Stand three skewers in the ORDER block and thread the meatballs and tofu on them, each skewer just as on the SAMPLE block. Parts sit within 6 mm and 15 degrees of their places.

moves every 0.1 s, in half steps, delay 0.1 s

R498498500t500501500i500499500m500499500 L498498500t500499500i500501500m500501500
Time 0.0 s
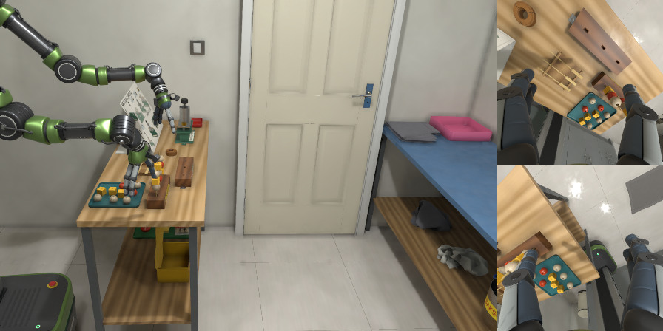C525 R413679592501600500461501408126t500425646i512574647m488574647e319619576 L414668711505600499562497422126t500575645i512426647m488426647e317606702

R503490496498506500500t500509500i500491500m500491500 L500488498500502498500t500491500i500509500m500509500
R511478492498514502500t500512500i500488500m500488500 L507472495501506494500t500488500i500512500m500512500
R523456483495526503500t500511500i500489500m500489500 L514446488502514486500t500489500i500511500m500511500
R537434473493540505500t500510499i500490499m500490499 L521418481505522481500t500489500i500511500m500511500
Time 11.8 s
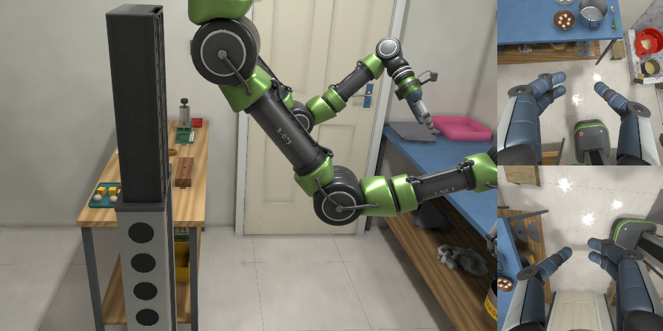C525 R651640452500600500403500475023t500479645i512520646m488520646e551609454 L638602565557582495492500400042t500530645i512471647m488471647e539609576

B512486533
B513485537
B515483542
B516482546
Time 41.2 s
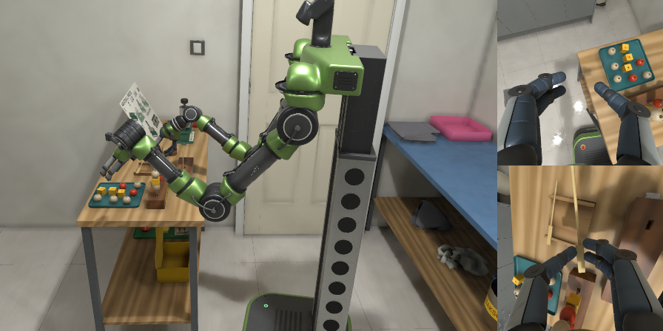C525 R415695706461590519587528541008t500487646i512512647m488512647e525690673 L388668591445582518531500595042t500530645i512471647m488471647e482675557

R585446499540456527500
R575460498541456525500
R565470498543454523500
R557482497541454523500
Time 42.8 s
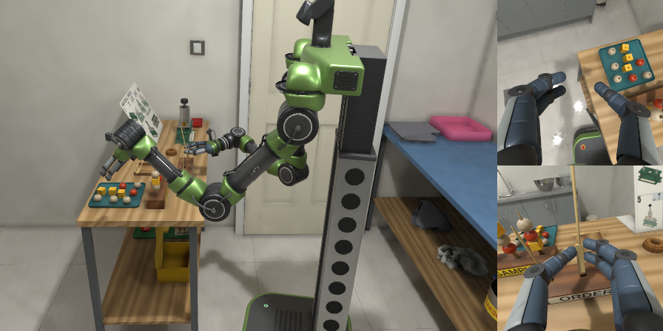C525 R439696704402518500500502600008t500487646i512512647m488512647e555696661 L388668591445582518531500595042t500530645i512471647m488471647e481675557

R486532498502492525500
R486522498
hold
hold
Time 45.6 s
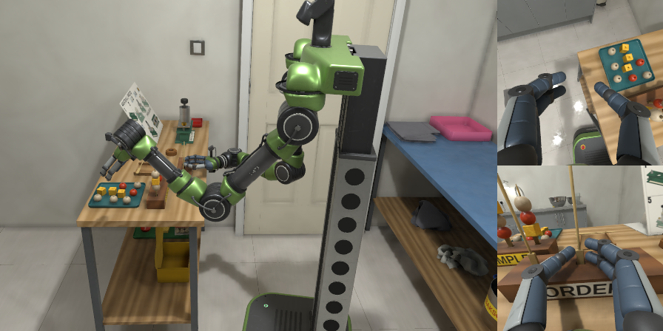C525 R437710704400500494494500600015t500483646i512516647m488515647e552696665 L388668591445582518531500595042t500530645i512471647m488471647e481675557

hold
hold
Rm500500499
hold
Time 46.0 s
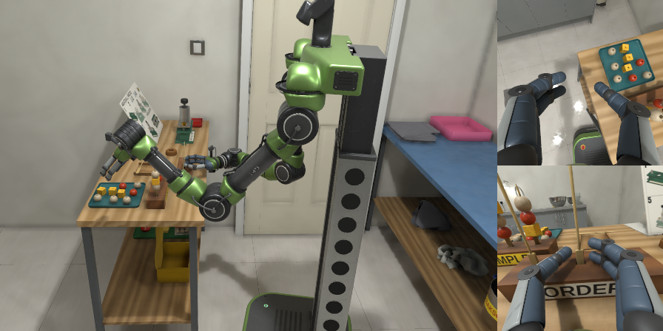C525 R437710704400500494494500600024t500479646i512520647m488520647e552696665 L388668591445582518531500595042t500530645i512471647m488471647e481675557

hold
hold
R512482500
R522464499
R540438502
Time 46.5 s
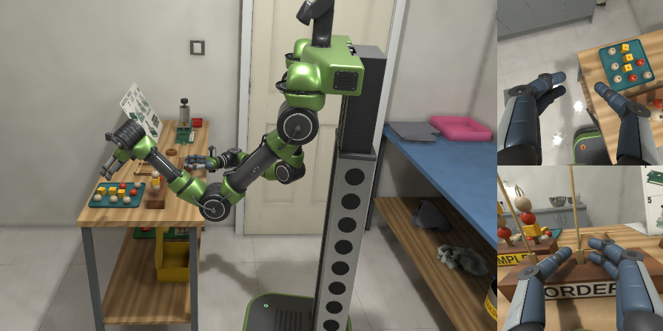C525 R438709704400500494494500600023t500479646i512520647m488520646e553696664 L388668591445582518531500595042t500530645i512471647m488471647e481675557

R550418502
R552398504501502494500
R540384502502506484500
R510374502505516470500
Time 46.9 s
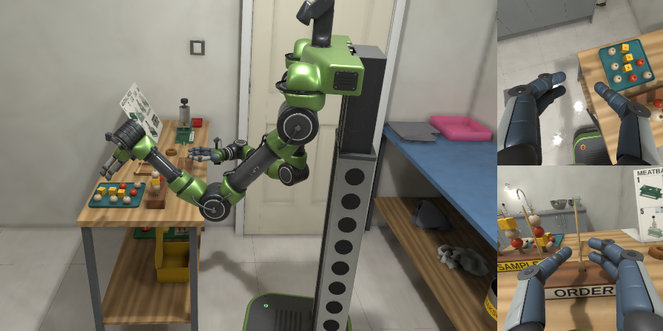C525 R445695705400502494494500600023t500479646i512520647m488520646e556696660 L388668591445582518531500595042t500530645i512471647m488471647e481675557

R478368499505524458500
R456366499497536455500
R443372499486544457500
R438398498473548463500
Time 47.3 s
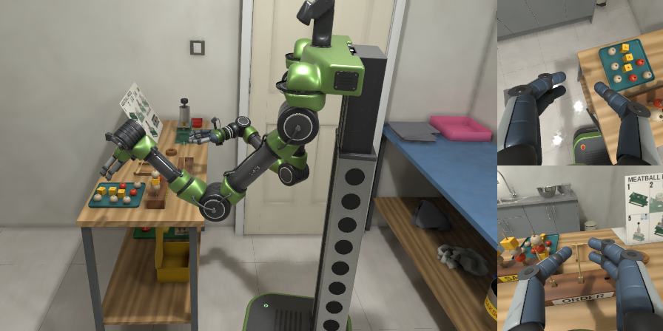C525 R441675705404525508508498600023t500479646i512520647m488520646e552696664 L388668591445582518531500595042t500530645i512471647m488471647e481675557

R434430498462546470500
R432464497456544473500
R430490497453542474500
R426514496452540472500
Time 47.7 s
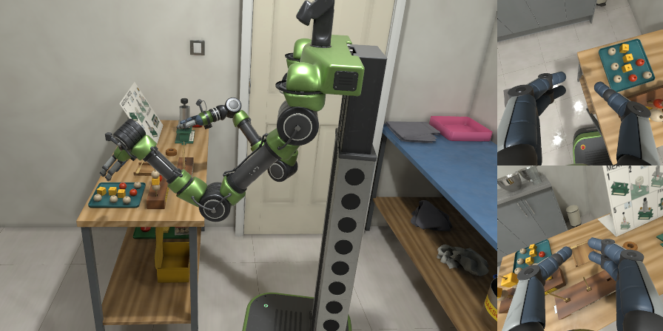C525 R430665706415546525535514593023t500479646i512520647m488520646e540694671 L388668591445582518531500595042t500530645i512471647m488471647e481675557

R426530496452538472500
R424544496452538472500
R423554498452538472500
R423566498452540470500
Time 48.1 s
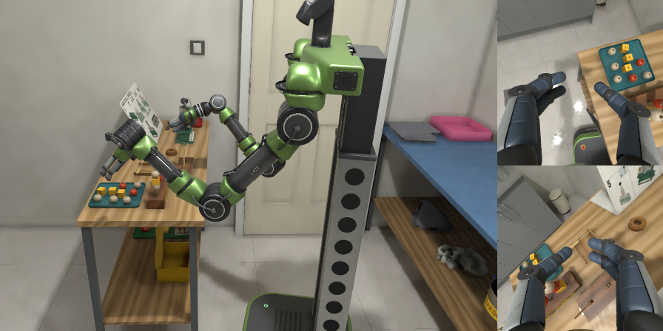C525 R418671706430566527557530576023t500479646i512520647m488520646e528691674 L388668591445582518531500595042t500530645i512471647m488471647e482675557

R421574498454540470500
R421580498456540469500
R419586497457540467500
R419590497459542465500
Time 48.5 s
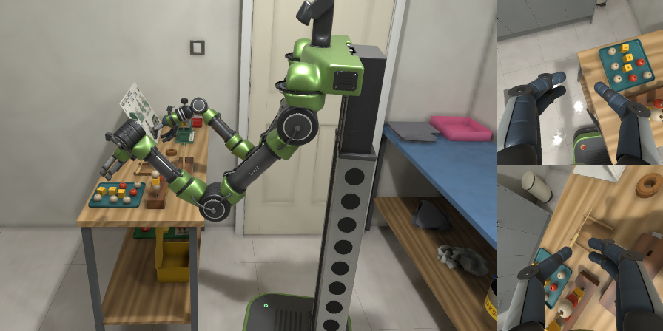C525 R405684705448583521578535552023t500479646i512520647m488520646e516686676 L388668591445582518531500595042t500530645i512471647m488471647e482675557

R419594499461542464500
R421592500465544462500
R425590500468542459500
R433580500472538457500
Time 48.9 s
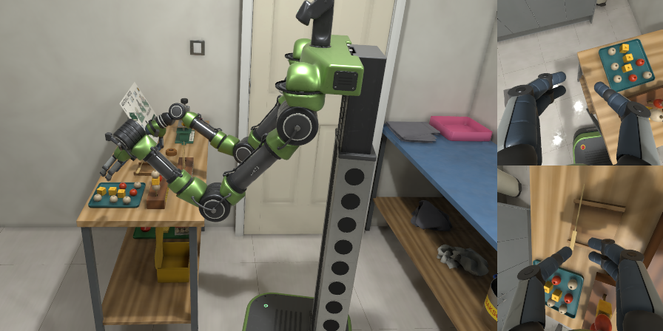C525 R393698705468594512592527528023t500479646i512520647m488520646e504679678 L388668591445582518531500595042t500530645i512471647m488471647e482675557

R443568499478532460500
R460548498483524465500
R476528498490516474500
R490512498494508485500
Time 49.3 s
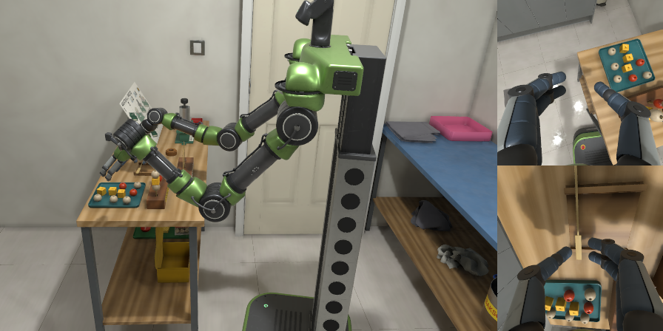C525 R383710705493600502600507506023t500479646i512520647m488520646e488664681 L388668591445582518531500595042t500530645i512471647m488471647e482675557

hold
hold
hold
R502498500500500500500
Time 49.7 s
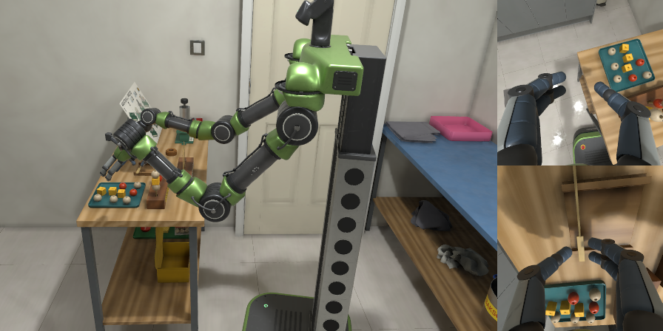C525 R382712705500600500600500503023t500479646i512520647m488520646e483659682 L388668591445582518531500595042t500530645i512471647m488471647e482675557

hold
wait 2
R504514501500502500500
R504528501500504500500
R504540501
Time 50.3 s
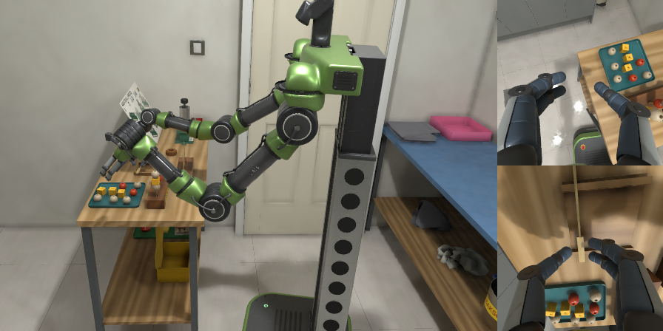C525 R382714705500600500600500502023t500479646i512520647m488520646e483659682 L388668591445582518531500595042t500530645i512471647m488471647e482675557

R504538501
R504526501
hold
hold
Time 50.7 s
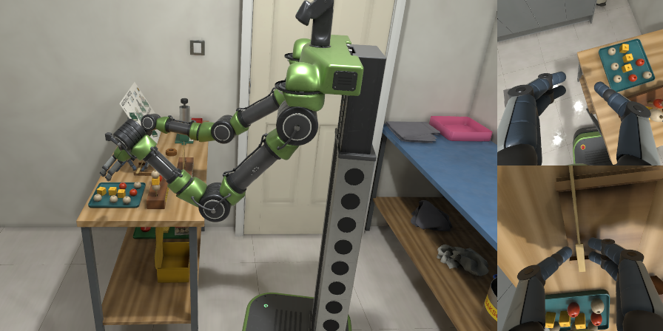C525 R382719705500600500600500501023t500479646i512520647m488520646e483659682 L388668591445582518531500595042t500530645i512471647m488471647e482675557

hold
hold
R502498498
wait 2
Rt500505500i500495500m500496500
Rt500506500m500495500
Rt500506500i500494500
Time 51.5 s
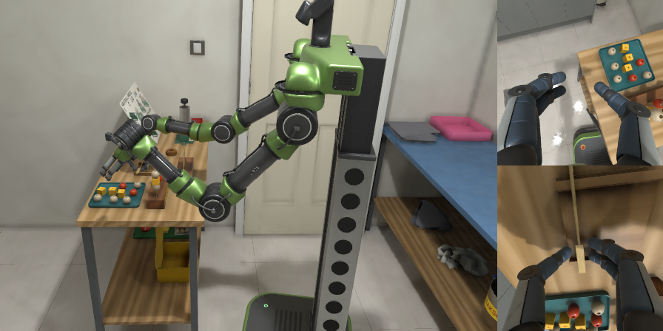C525 R382719705500600500600500501020t500481646i512518647m488518646e483659682 L388668591445582518531500595042t500530645i512471647m488471647e482675557

Rt500506500i500494500m500495500
Rt500506500i500494500m500495500
Rt500506500i500494500m500495500
Rt500502499i500498499m500499500
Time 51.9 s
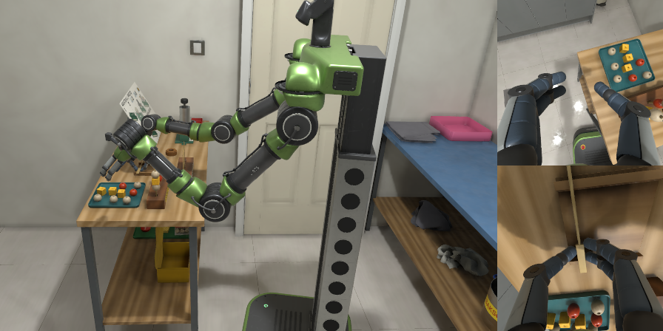C525 R382719705500600500600500501009t500487646i512513647m488514647e483659682 L388668591445582518531500595042t500530645i512471647m488471647e482675557

Rt500505497i500496498m500497498
Rt500506497
Rt500507497i500494498m500495498
hold
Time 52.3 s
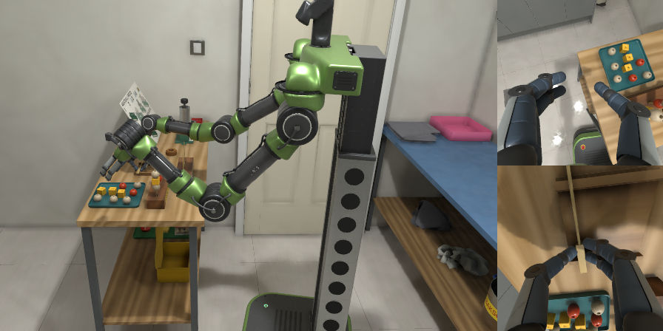C525 R382719705500600500600500501008t500488646i512513647m488514646e483659682 L388668591445582518531500595042t500530645i512471647m488471647e482675557

hold
R504480499502500502500
R508460499503498507500
R520440501509490518500
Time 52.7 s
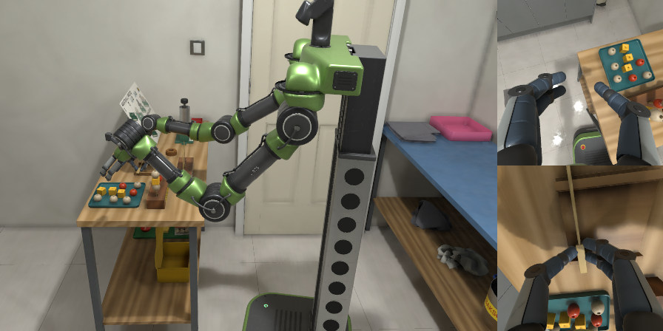C525 R382719705500600500600500501008t500488646i512513647m488514646e483659682 L388668591445582518531500595042t500530645i512471647m488471647e482675557

R538428506514480528500
R555420509520470538500
R569412511526464541500
R577410510530460539500
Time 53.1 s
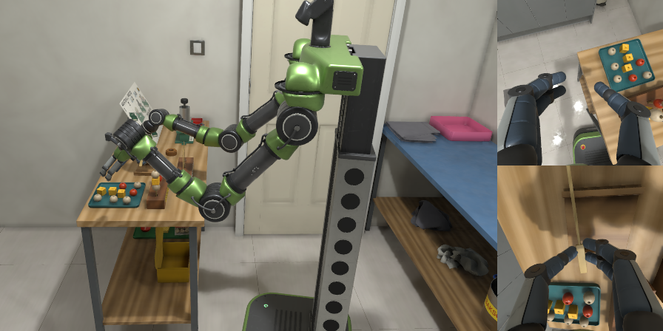C525 R387707707483598507598516513008t500488646i512513647m488514646e498674679 L388668591445582518531500595042t500530645i512471647m488471647e482675557

R579408512533458536500
R579408512537458534500
R579406512539458533500
R581408513541460533500
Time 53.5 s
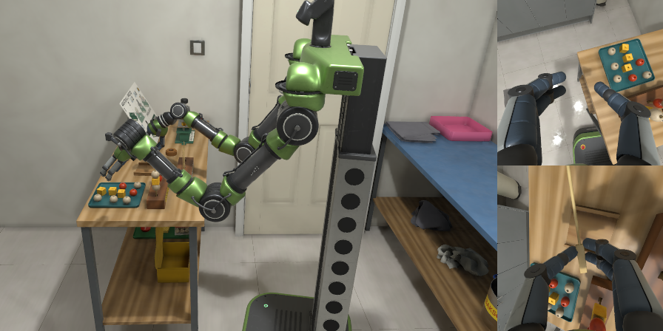C525 R398694709463591517589529536008t500488646i512513647m488514646e509682678 L388668591445582518531500595042t500530645i512471647m488471647e482675557

R581410513542460531500
R579418514544462529500
R577426514544462527500
R574436516547462526500
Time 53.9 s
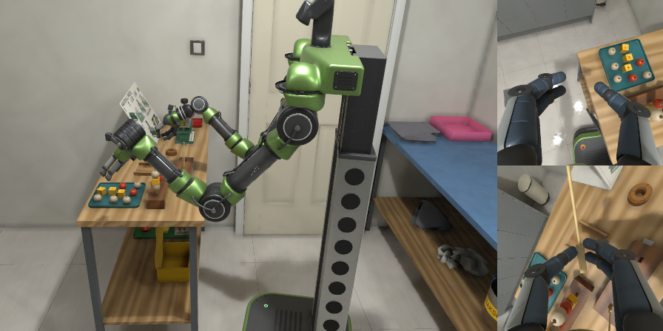C525 R410679711443577527572532562008t500488646i512513647m488514646e521688677 L388668591445582518531500595042t500530645i512471647m488471647e482675557

R572446515547462526500
R570458517547462524500
R570472517547462524500
R568490519545460523500
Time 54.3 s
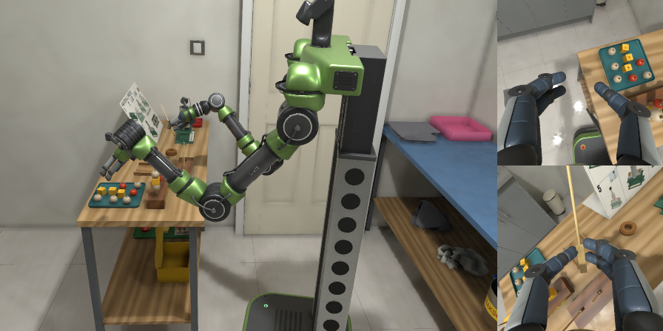C525 R422669714426560531552522582008t500488646i512513647m488514647e531692676 L388668591445582518531500595042t500530645i512471647m488471647e481675557

R568508521545458523500
R563534522541456525500
R561558524536454528500
R559586525525454534500
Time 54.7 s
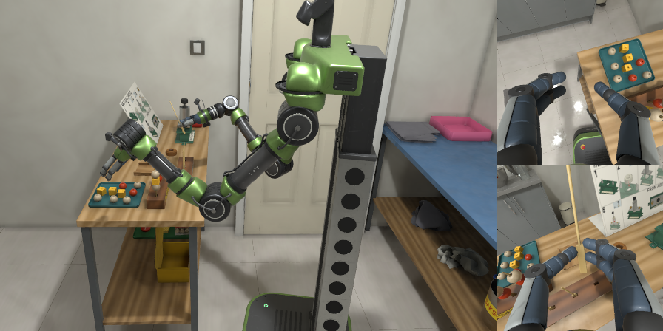C525 R433670718411540523526502596008t500488646i512513647m488514646e543694672 L388668591445582518531500595042t500530645i512471647m488471647e481675557

R554606527516454541500
R551616524505460547500
R541614523496468550500
R512598516493478541500
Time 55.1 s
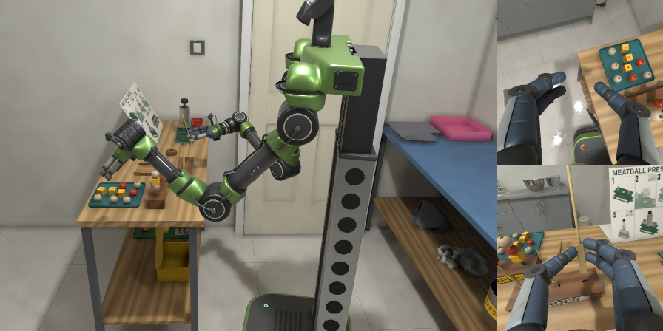C525 R441685721402521504504497600008t500488646i512513647m488514646e548695671 L388668591445582518531500595042t500530645i512471647m488471647e481675557

R478578509493488529500
R459554502498494516500
R458536497
R472518496
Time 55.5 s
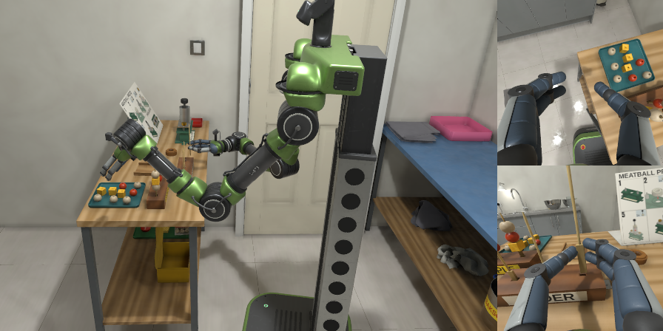C525 R439700723400500494494500600008t500488646i512513647m488514646e545694675 L388668591445582518531500595042t500530645i512471647m488471647e481675557

R486506496500500500500
R496500497
hold
hold
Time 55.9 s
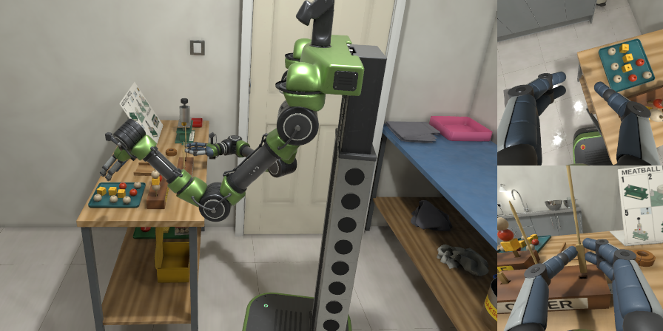C525 R436701723400500494494500600008t500488646i512513647m488514646e544694676 L388668591445582518531500595042t500530645i512471647m488471647e481675557

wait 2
R501506496
R499514494
R499520494t500505498i500493497
R501522496
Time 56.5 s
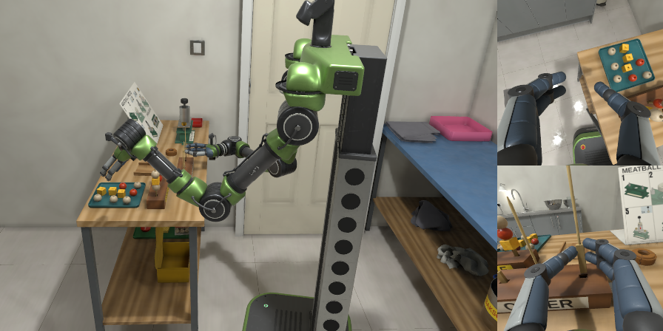C525 R436703722400500494494500600008t500488646i512512647m488514646e544694676 L388668591445582518531500595042t500530645i512471647m488471647e481675557

R500522498
R502526498
R502526498
R502526498
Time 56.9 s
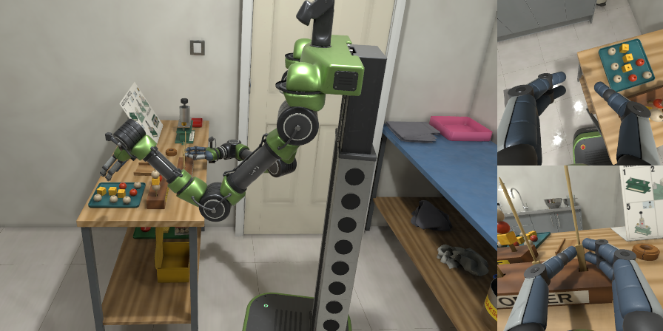C525 R436708722400500494494500600008t500487646i512512647m488513646e543694676 L388668591445582518531500595042t500530645i512471647m488471647e481675557

R502518500
hold
hold
hold
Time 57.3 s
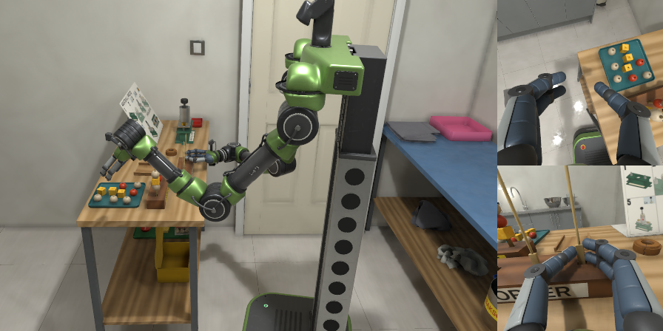C525 R436710722400500494494500600008t500487646i512512647m488513646e543694677 L388668591445582518531500595042t500530645i512471647m488471647e481675557

hold
Rt500503499i500497499m500498499
Rt500501500i500499500m500499500
Rt500498500i500502500m500502500
Rt500497500i500503500m500503500
Rt500496500i500504500m500504500
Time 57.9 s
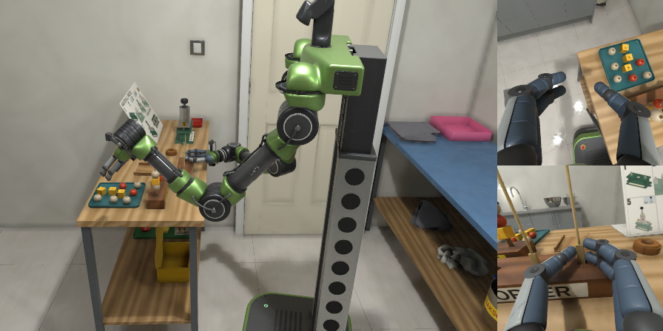C525 R436710722400500494494500600011t500485646i512514647m488515647e543694677 L388668591445582518531500595042t500530645i512471647m488471647e481675557

Rt500492500i500508500m500508500
Rt500490500i500509500m500508500
hold
hold
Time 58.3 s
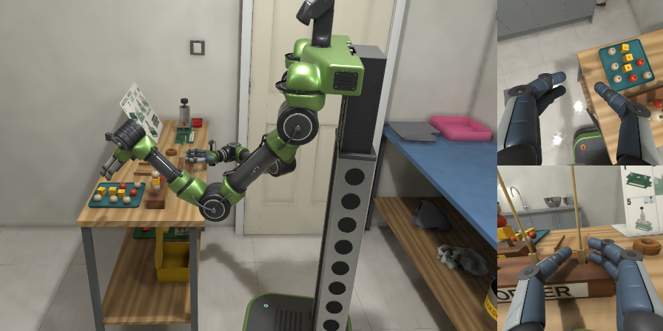C525 R436710722400500494494500600027t500477646i512521647m488522647e543694677 L388668591445582518531500595042t500530645i512471647m488471647e481675557

hold
hold
hold
hold
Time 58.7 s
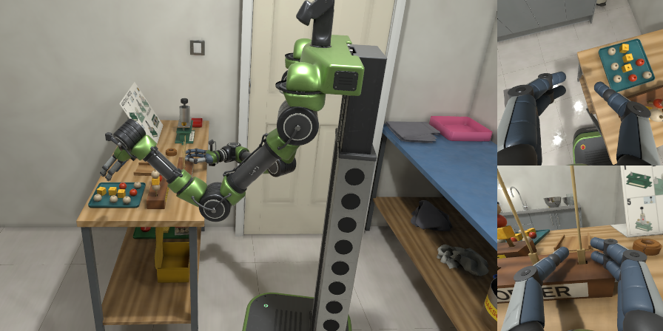C525 R436710722400500494494500600032t500474646i512523647m488524647e543694677 L388668591445582518531500595042t500530645i512471647m488471647e481675557

hold
hold
hold
hold
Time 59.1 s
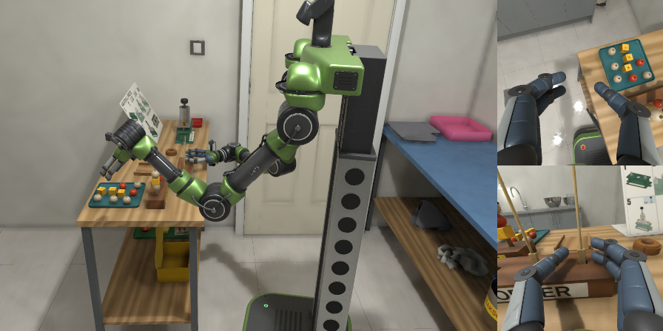C525 R436710722400500494494500600032t500474646i512523647m488524647e543694677 L388668591445582518531500595042t500530645i512471647m488471647e481675557

hold
hold
hold
hold
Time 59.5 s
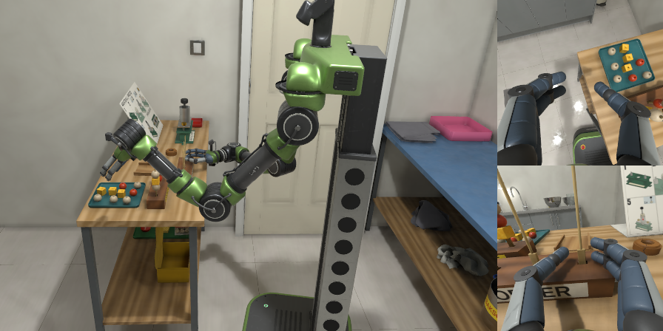C525 R436710722400500494494500600032t500474646i512523647m488524647e543694677 L388668591445582518531500595042t500530645i512471647m488471647e481675557

hold
hold
hold
R514492498
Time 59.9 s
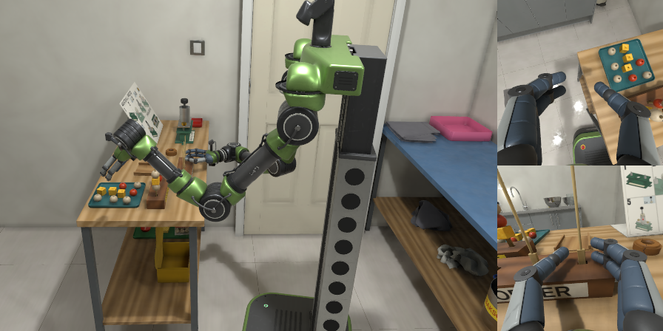C525 R436710722400500494494500600032t500474646i512523647m488524647e543694677 L388668591445582518531500595042t500530645i512471647m488471647e481675557

R530484501
R554472504
R569464513500502498500
R573460536502510490500
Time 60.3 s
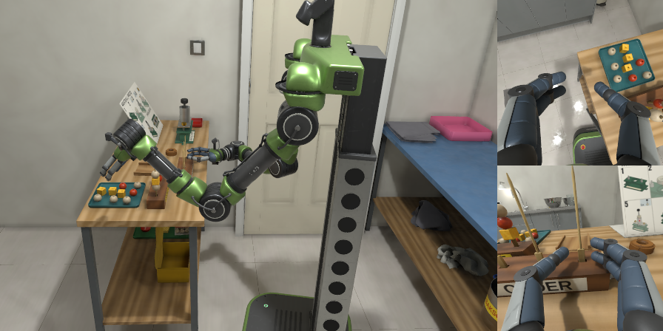C525 R441708723400500494494500600032t500474646i512523647m488524647e545694675 L388668591445582518531500595042t500530645i512471647m488471647e481675557

R569460562501518482500
R560462584500524476500
R552466597498528471500
R547468602498530471500
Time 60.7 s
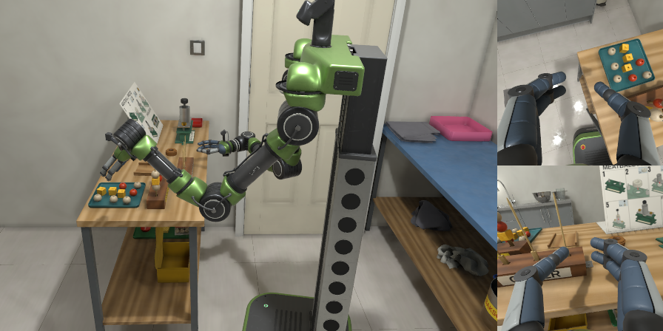C525 R453701735401513505506500600032t500474646i512524647m488524647e549695673 L388668591445582518531500595042t500530645i512471647m488471647e481675557

R543470602496530471500
R540472595496528473500
R536474583496526475500
R528478565497520481500
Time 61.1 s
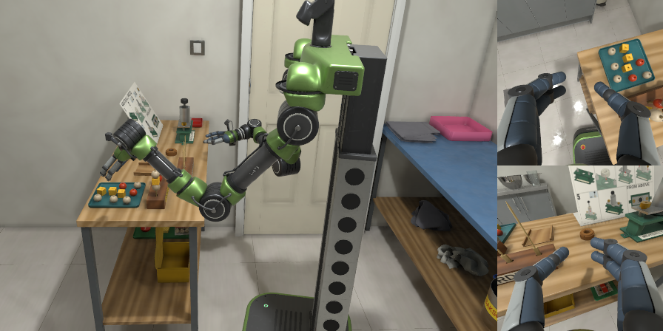C525 R459697752406528520521500598032t500474646i512524647m488524647e548694678 L388668591445582518531500595042t500530645i512471647m488471647e481675557

R519484546498516488500
R512490526499510492500
hold
hold
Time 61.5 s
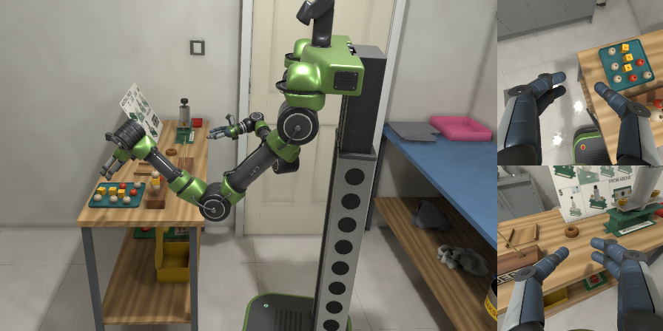C525 R462695758410534526528500596032t500474646i512524647m488524647e548693681 L388668591445582518531500595042t500530645i512471647m488471647e481675557

R502498500500500500500
hold
hold
B501496499
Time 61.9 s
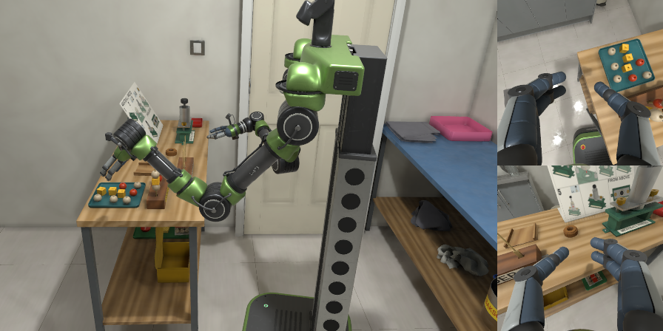C525 R462695758410534526528500596032t500474646i512524647m488524647e548693681 L388668591445582518531500595042t500530645i512471647m488471647e481675557

B503486497
B506471494
R501504506 B508458491
B509449488
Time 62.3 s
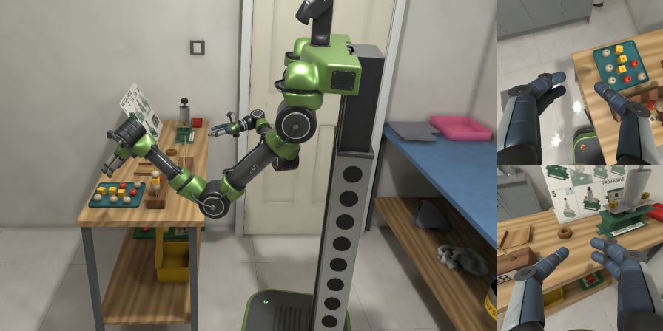C525 R464695770410534528530499595032t500474646i512524647m488524647e548693693 L387668604446582519532499595042t500530645i512471647m488471647e480675570

B510445487
B510447488
B509454490
B507466492
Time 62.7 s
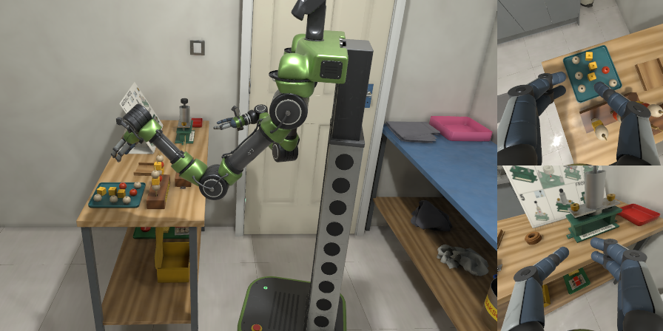C525 R469696796411534531533500594032t500474646i512524647m488524647e550693711 L387668633446582520535500594042t500530645i512471647m488471647e478675591

B504480495
hold
hold
hold
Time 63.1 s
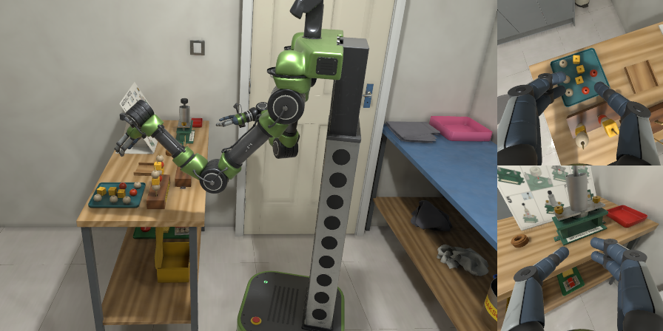C525 R470696804412534532534500594032t500474646i512524647m488524647e551693721 L387668642446582521536500593042t500530645i512471647m488471647e478675602

hold
hold
hold
hold
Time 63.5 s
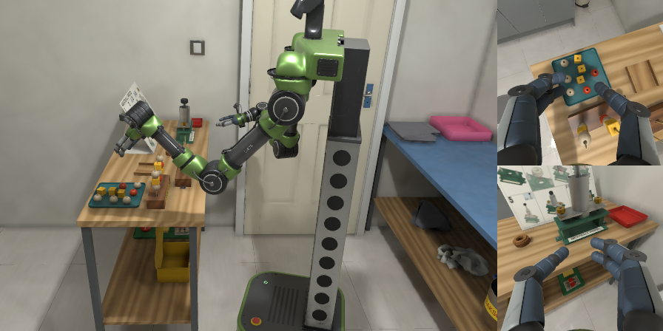C525 R470696803412534532534500594032t500474646i512524647m488524647e551693721 L387668641446582521536500593042t500530645i512471647m488471647e478675602

hold
hold
hold
hold
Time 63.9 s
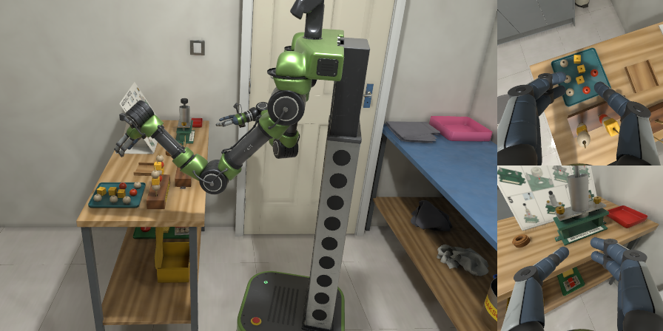C525 R470695803412534532534500594032t500474646i512524647m488524647e551693721 L387668641446582521536500593042t500530645i512471647m488471647e478675602

hold
L498512500498496498500
L495530503499492496500t500492498i500506499m500506499
L489554506497484491500t500497500i500503500m500503500
